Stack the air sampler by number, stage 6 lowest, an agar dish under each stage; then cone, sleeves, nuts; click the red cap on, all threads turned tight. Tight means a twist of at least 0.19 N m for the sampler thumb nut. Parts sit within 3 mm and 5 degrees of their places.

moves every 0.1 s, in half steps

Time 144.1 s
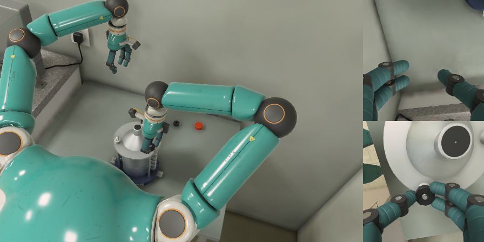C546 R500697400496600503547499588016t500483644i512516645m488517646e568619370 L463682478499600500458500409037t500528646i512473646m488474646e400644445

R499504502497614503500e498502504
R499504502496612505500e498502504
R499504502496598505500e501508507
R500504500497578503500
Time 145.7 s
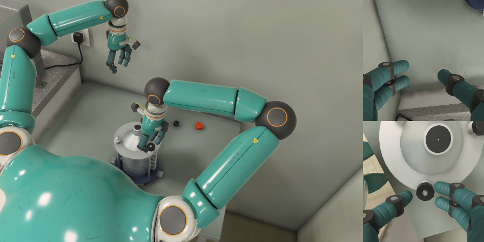C546 R500694400496600503544499590029t500476645i512522646m488523646e572625373 L463682479499600500458500409037t500528646i512473646m488474646e400644445

R503500499504388495500t500498500
R503502499502388496500i500502500e509526515
R502502501502390496500i500501500
R502500501504390495500i500501500
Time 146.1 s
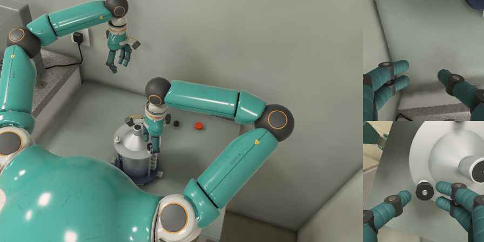C546 R500694400496600503464496593032t500475645i512524646m488524646e574631376 L463682479499600500458500409037t500528646i512473646m488474646e400644445

R502500501504390495500i500500501e507526514
R501500503503388497500
R501500503503388497500
R501502503503390497500e502526514
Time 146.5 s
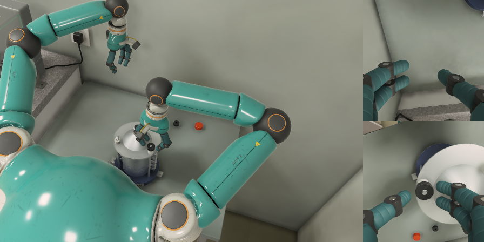C546 R500694400496600503407495538032t500475645i512524647m488524646e575638380 L463682479499600500458500409037t500528646i512473646m488474646e400644445

R499502502504390495500
R499500502504388495500
R499500502502388495500e502526516
R499500502502390496500
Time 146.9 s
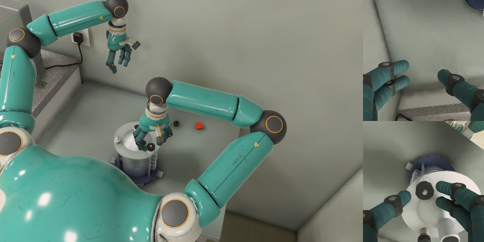C546 R500694401496600503409498458032t500475645i512524647m488524646e575643383 L463682479499600500458500409037t500528646i512473646m488474646e400644445

R499500502503390497500
R500502500503388497500e498528514
R500502500504388495500
R497500501504390495500
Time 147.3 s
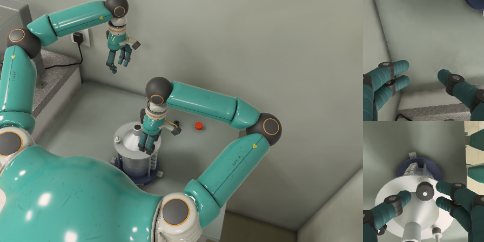C546 R500694401496600503469501405032t500475645i512524647m488524646e575649386 L463682479499600500458500409037t500528646i512473646m488474646e400644445

R497500501503390497500e493524515
R498502499503388497500
R498502499504388495500e496514509
R498506499504390495500e499502502
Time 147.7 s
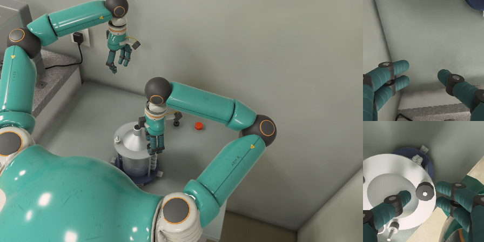C546 R500694401496600503548504412032t500475645i512524647m488524646e574654389 L463682479499600500458500409037t500528646i512473646m488474646e400644445

R498510499503392497500
R498516499502408496500
R500520500502432496500
R500510500503462499500
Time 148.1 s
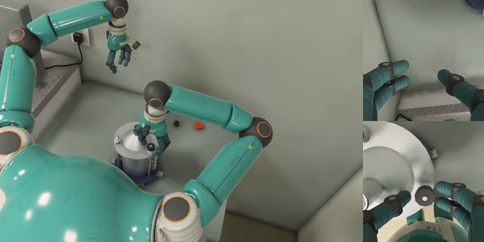C546 R499698401497600503589504455032t500475645i512524647m488524646e573659391 L463682479499600500458500409037t500528646i512473646m488474646e400643445

hold
hold
hold
R500500500500506500500t500503501i500495500m500497501
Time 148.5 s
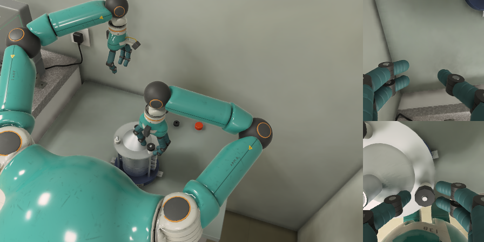C546 R499698401496600503590505457032t500475645i512524647m488524646e573659391 L463682479499600500458500409037t500528646i512473646m488474646e400643445

R498500499498510499500t500511501i500489500m500489501
R498500499497514501500t500503499i500497499m500498499
R500500500499520502500t500503500i500497500m500497500
R502500501499538502500t500504499i500497499m500496499e503486493
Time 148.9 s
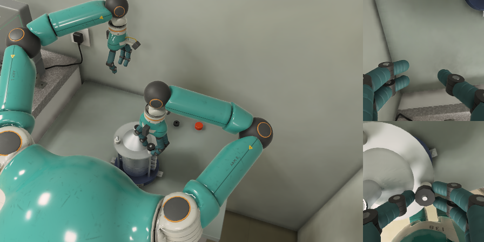C546 R499698401496600503583505445021t500480645i512519647m488519647e573659391 L463682479499600500458500409037t500528646i512473646m488474646e400643445

R500500500497558501500t500509497i500493498m500492498
R499500502497584503500t500513496i500490497m500489497
R502500501497604503500t500514495i500489497m500490497e504470486
R502500501497614503500i500489496
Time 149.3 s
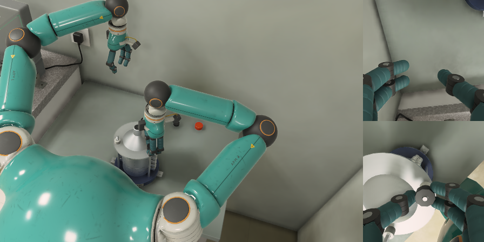C546 R500698401496600502533503406016t500483645i512517647m488516647e574654389 L463682479499600500458500409037t500528646i512473646m488474646e400643445

R502498501497616503500t500512495
R503498499497618503500e506468483
R501500498497618503500
R501500498497616503500
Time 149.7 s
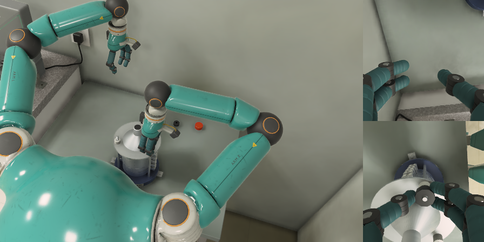C546 R500698401497600502449500414016t500483645i512516646m488516647e575648385 L463682479499600500458500409037t500528646i512473646m488474646e400644445

R501498498497616503500
R501500498496618505500e501470483
R501500498496618505500
R499498497497616503500
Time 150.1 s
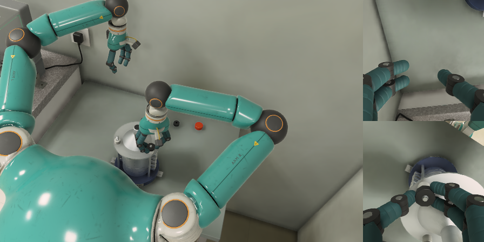C546 R500698400496600502402497482016t500483645i512516646m488516647e575642382 L463682479499600500458500409037t500528646i512473646m488474646e400644445

R499500497497616503500e496470485
R499500497497616503500
R497498497498616504500
R496498498498616504500e496472485
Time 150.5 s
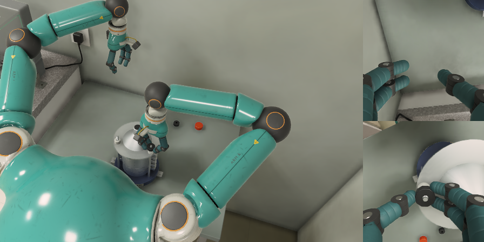C546 R500698400497600502422496563016t500483645i512516646m488516647e574636379 L463682479499600500458500409037t500528646i512473646m488474646e400644445

R496498498496618505500
R496498498496618505500e494470484
R496498500497616503500
R496498500498616504500
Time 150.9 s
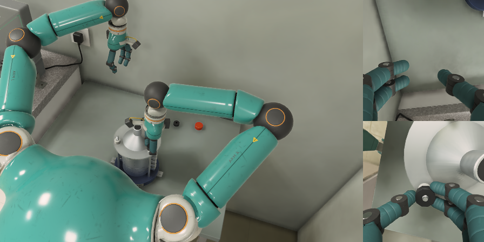C546 R500698400497600502497498600016t500483645i512516646m488517647e572630377 L463682479499600500458500409037t500528646i512473646m488474646e400643445

R496498500498616504500e492472483
R497498501498616504500
R497498501497616503500e488470483
R497498501497618503500
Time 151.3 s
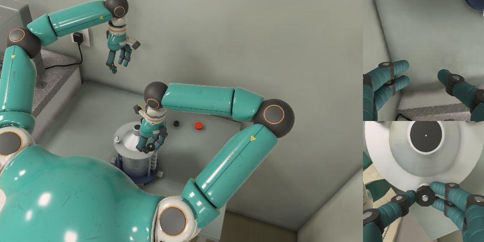C546 R500698400497600502574501568016t500483645i512517646m488517647e570624373 L463682479499600500458500409037t500528646i512473646m488474646e400644445

R497498503497614503500e485470485
R497498501498596504500
R497498501499572502500
R499498502499540502500
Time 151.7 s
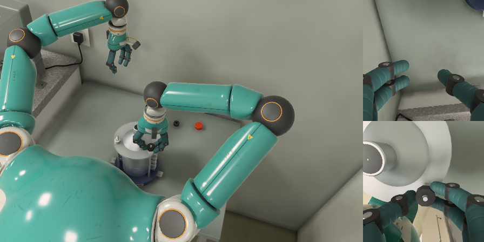C546 R499698400497600502599503511016t500483645i512517646m488517647e568619371 L463682479499600500458500409037t500528646i512473646m488474646e400644445

hold
R498498499500502500500
hold
Rm500490496
Rt500509497i500492497m500492497
Rt500503499i500497499m500497499
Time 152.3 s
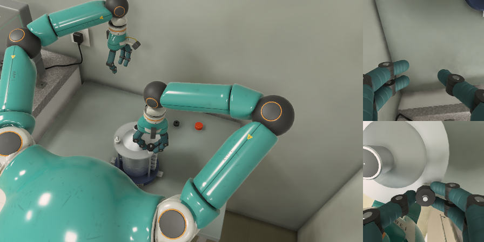C546 R499698400497600502600503508016t500483645i512517646m488517647e567619371 L463682479499600500458500409037t500528646i512473646m488474646e400644445

R500494500500496500500t500499500i500501500m500501500
R500488500502478501500t500498500i500502500m500502500
R500484500503454499500t500497500i500503500m500503500e505504498
R500486500503424499500t500496500i500504500m500503500e507510503
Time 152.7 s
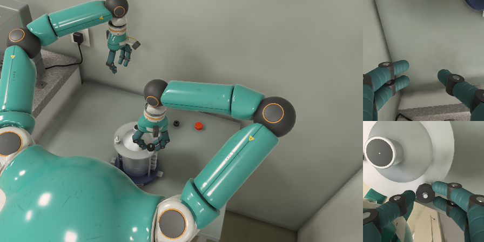C546 R499696400496600502595503531023t500480645i512520647m488520647e568619370 L463682479499600500458500409037t500528646i512473646m488474646e400644445

R501488498503402497500t500494500i500505500m500506500
R503494499503392497500
R503498499502390496500m500503500
R503500499502388496500e510526516
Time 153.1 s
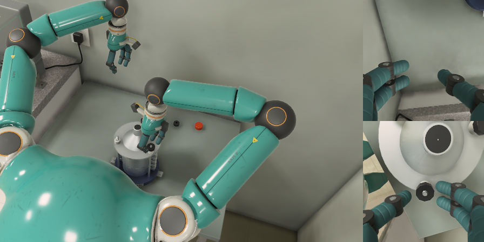C546 R500694400496600502544500590032t500475645i512524647m488525647e571625373 L463682479499600500458500409037t500528646i512473646m488474646e400644445

R500500500503388497500t500499500m500499499
R500500500505388498500
R503502499503390497500e509528515
R504502500503390497500
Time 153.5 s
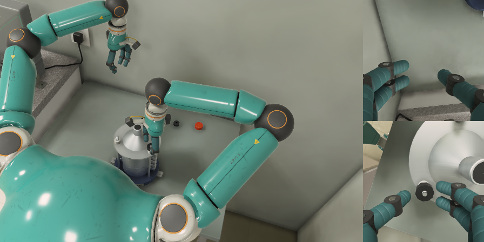C546 R500694400496600502464497593033t500474645i512524647m488524646e573631376 L463682479499600500458500409037t500528646i512473646m488474646e400644445

R502500501503388497500e505524513
R502500501504388495500
R499500502503390497500
R501500503503390497500e504528515
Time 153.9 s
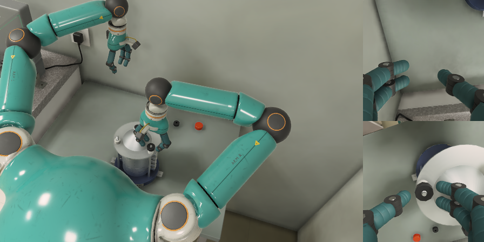C546 R500694400496600502407496538033t500474645i512525647m488524646e575637379 L463682479499600500458500409037t500528646i512473646m488474646e400644445

R501500503503388497500
R499500502503388497500e501522513
R499500502503388497500
R499500502504390495500
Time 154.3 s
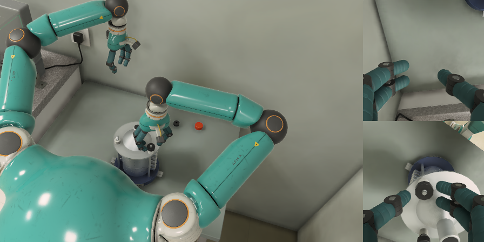C546 R500694401496600502410497457033t500474645i512525647m488524646e575642382 L463682479499600500458500409037t500528646i512473646m488474646e400644445

R499502502503390497500
R499500502503388497500e498526514
R500500500503388497500
R498500499503388497500
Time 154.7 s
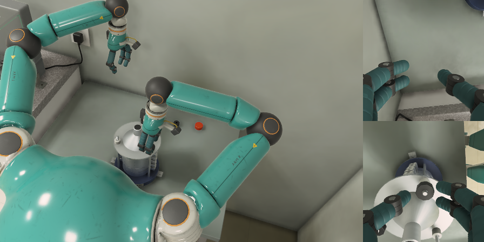C546 R500694401496600502469501405033t500474645i512525647m488524646e575648386 L463682479499600500458500409037t500528646i512473646m488474646e400644445

R498500499503388497500e495526515
R498500499503390497500
R498502499504390495500e494520513
R498508499503390497500e498506504
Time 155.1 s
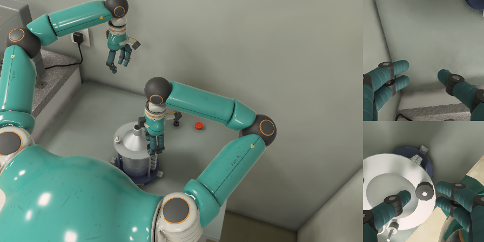C546 R500695401496600502548504413033t500474645i512525647m488524646e573654389 L463682479499600500458500409037t500528646i512473646m488474646e400644445

R498510499503392497500e498512505
R500514500503408497500e496522509
R500516500503430499500e497524507
R500512500501462498500
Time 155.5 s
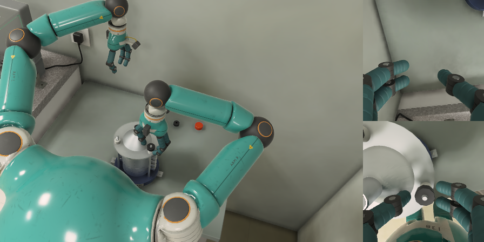C546 R499697401496600502590504456033t500474645i512525647m488524646e573658390 L463682479499600500458500409037t500528646i512473646m488474646e400644445

R500506500500486500500
R500502500
hold
R500498500500502500500t500504500i500495500m500497500
R500498500500506500500t500511500i500489500m500489500
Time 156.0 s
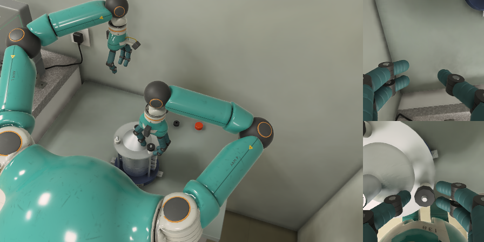C546 R499698401496600502591504458031t500475645i512524647m488524646e573658390 L463682479499600500458500409037t500528646i512473646m488474646e400644445

R498498499500510500500t500503499i500497499m500498500
R498498499500514500500t500502500i500497500m500499500
R500500500500520500500t500502499i500498499m500498499
R500500500499538502500t500508498i500493498m500493498
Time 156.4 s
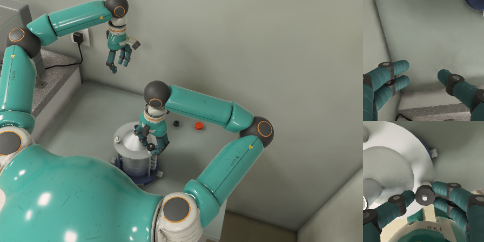C546 R499698401496600502586504449022t500480645i512518647m488520646e573657390 L463682479499600500458500409037t500528646i512473646m488474646e400644445

R500500500499560502500t500512496i500490497m500490497
R502498501497584501500t500509497i500492498m500493498e505474489
R502498501497604503500
R502498501498614504500
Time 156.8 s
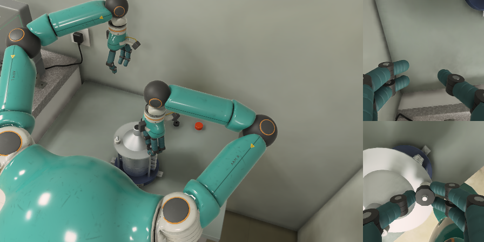C546 R500698401497600502543503410017t500482645i512516646m488517646e574653388 L463682479499600500458500409037t500528646i512473646m488474646e400643445

R502500501498616504500e506468483
R502500501496618505500t500510496i500492497m500493498
R500498500496618505500t500511496i500491497m500492498
R501500498497618503500t500512496i500490497
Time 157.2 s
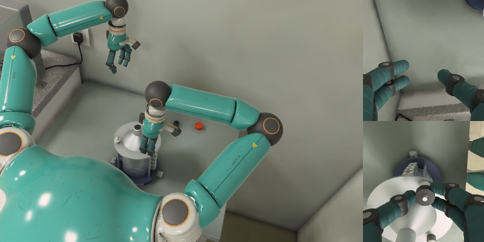C546 R500698401496600502460501409017t500483645i512516646m488517646e575647385 L463682479499600500458500409037t500528646i512473646m488474646e400644445

R501500498497618503500e501466483
R501498498496616505500t500510496i500491497
R499500497498616505500t500511495i500490496m500492497
R499500497498616504500
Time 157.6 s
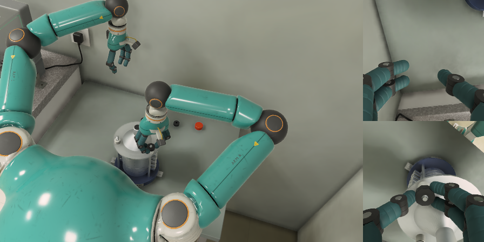C546 R500698400496600503404497471016t500483645i512516646m488517646e575641382 L463682479499600500458500409037t500528646i512473646m488474646e400644445

R499498497497618503500e496468485
R498500499496618505500t500511496
R498500499496616505500
R498498499496616505500e494470484
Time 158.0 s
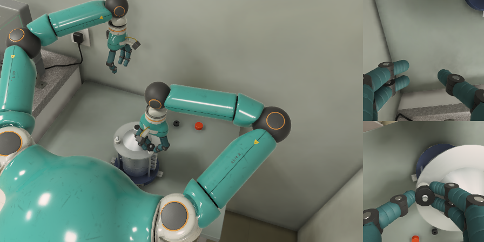C546 R500698400497600502416496554016t500483644i512516646m488517646e574636379 L463682478499600500458500409037t500528646i512473646m488474646e400644445

R496498498498616505500
R496498498498618504500
R496498498497618503500e491472487
R496500500496616505500
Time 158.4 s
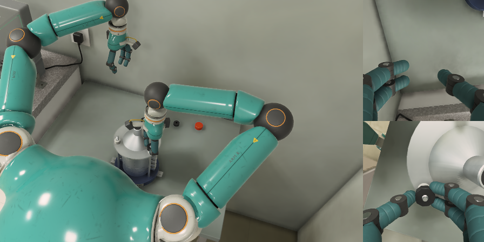C546 R500698400497600502487497599016t500483645i512516646m488517646e572629376 L463682479499600500458500409037t500528646i512473646m488474646e400644445

R497498501498616505500
R497498501498618504500e490470482
R497500501497616503500
R497498501496616505500e484468482
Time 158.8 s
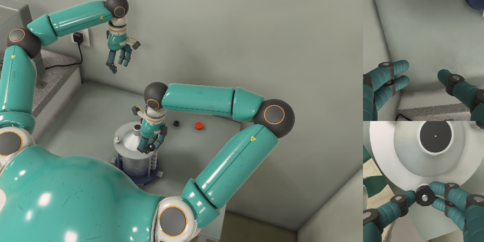C546 R500698400497600502566500575016t500483645i512516646m488517646e570624373 L463682479499600500458500409037t500528646i512473646m488474646e400644445

R497498501498614505500
R497498501498596504500
R497498501497572501500
R499498502499540502500
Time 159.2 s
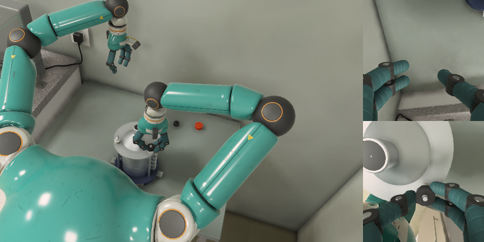C546 R499698400496600502599503514016t500483645i512516646m488517646e567619370 L463682479499600500458500409037t500528646i512473646m488474646e400644445

R499498502500514500500
hold
hold
Rt500508497i500493497m500493498
R498496499t500503499i500497499m500498499
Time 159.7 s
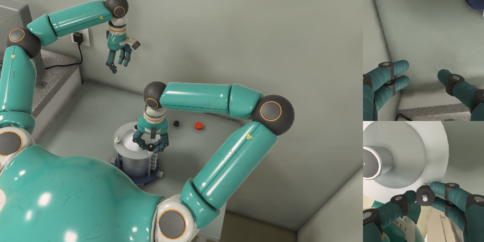C546 R499698400497600502600503508017t500483645i512516646m488517646e567618370 L463682479499600500458500409037t500528646i512473646m488474646e400644445

R498494499t500499500i500501500m500501500
R500492500t500498500i500502500m500502500
R500486500t500497500i500503500m500503500
R499476502t500496500i500503500m500504500
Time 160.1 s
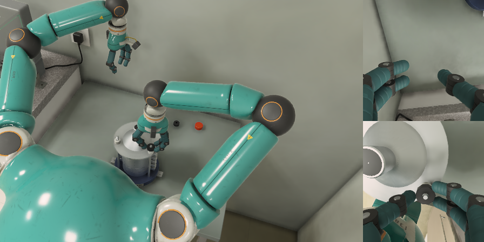C546 R499696400497600503600503508022t500481645i512519647m488520647e567618369 L463682479499600500458500409037t500528646i512473646m488474646e400644445

R503452508500496500500t500493500i500508500m500507500e508502493
R507436519500488500500t500493500i500506500e511506496
R519452546498470499500m500504500
R529480572499454497500m500501500
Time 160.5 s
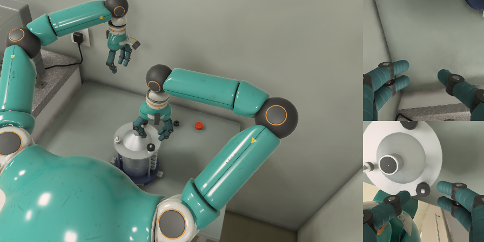C546 R501685405496600502598503519036t500473645i512526647m488527647e569619369 L463682478499600500458500409037t500528646i512473646m488474646e400644445

R531514586499444497500
R532538589499442497500
R531550586499444497500e497546547
R532552585501444498500e494544543
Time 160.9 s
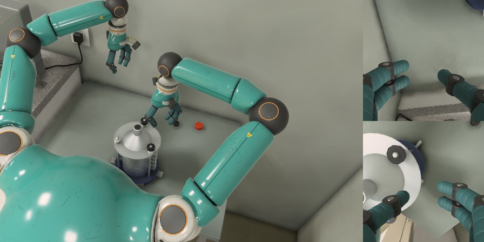C546 R508692424497600500583502556037t500473645i512526647m488527647e569629379 L463682479499600500458500409037t500528646i512473646m488474646e400644445

R530552584501444498500e492546542
R531554582501444498500e490548542
R531558582503444499500e488550541
R529558581503446499500e485548539
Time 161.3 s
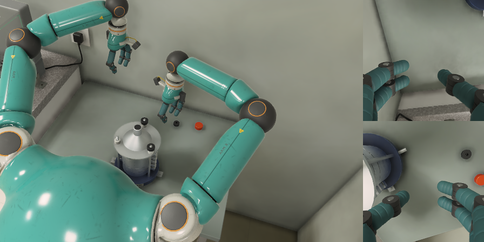C546 R514703442498600499553502585037t500473645i512526647m488527647e567639388 L463682479499600500458500409037t500528646i512473646m488474646e400644445

R528560579501448498500
R528562579501448498500
R527568576503450499500
R526570569503452499500
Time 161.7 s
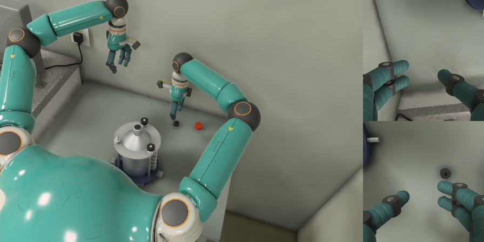C546 R520717459499600499518501598037t500473645i512526647m488527647e561651397 L463682479499600500458500409037t500528646i512473646m488474646e400644445

R522570558503460499500
R514568546503470499500
R509552528503482499500
R504534511503492499500e492512507
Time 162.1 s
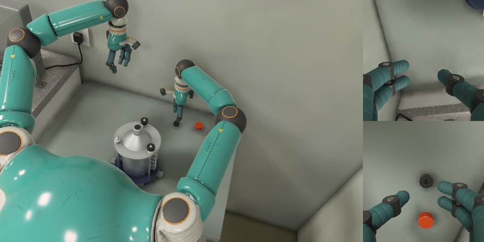C546 R524731469500600500495500600037t500473645i512526647m488527647e556662402 L463682479499600500458500409037t500528646i512473646m488474646e400644445

R501516503e499502502
hold
R500500500500500500500
hold
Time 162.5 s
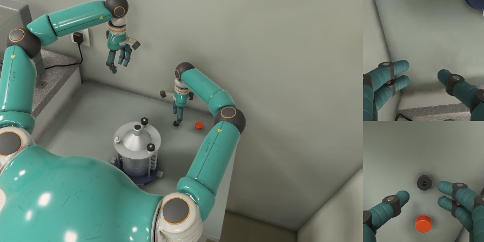C546 R524733469500600500494500600037t500473645i512526647m488527647e556662402 L463682479499600500458500409037t500528646i512473646m488474646e400644445

R500502500500498500500
R500508500500494500500
R500516500499490502500
R500530500499484502500
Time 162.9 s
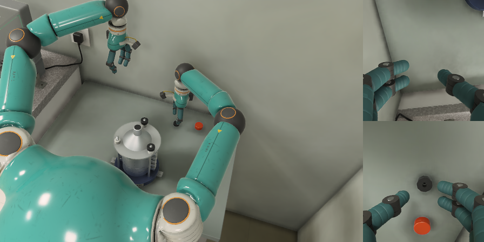C546 R524735469500600500490500599037t500473645i512526647m488527647e556664403 L463682479499600500458500409037t500528646i512473646m488474646e400644445

R500540500500480500500
R498540499500486500500
R498532499
R500518500
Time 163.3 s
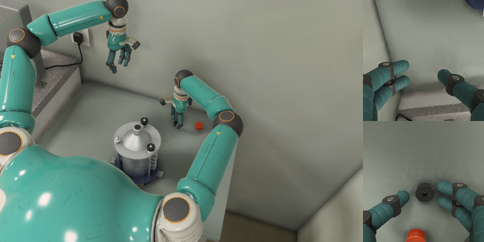C546 R524743469499600500480500598037t500473645i512526647m488527647e556668403 L463682479499600500458500409037t500528646i512473646m488474646e400644445

R500506500
hold
hold
R500500500t500503501i500495500m500496500
Rt500511501i500487500m500488500
